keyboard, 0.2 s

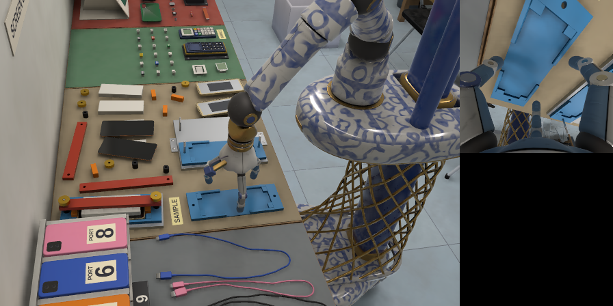R 69 853 843, -1 100 6, -21 -6 98, 116, tips 0 -66 146, 57 33 147, -57 33 147. Base. Camera 892, 4 66 75, 100 -7 0

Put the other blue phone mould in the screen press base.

> f7
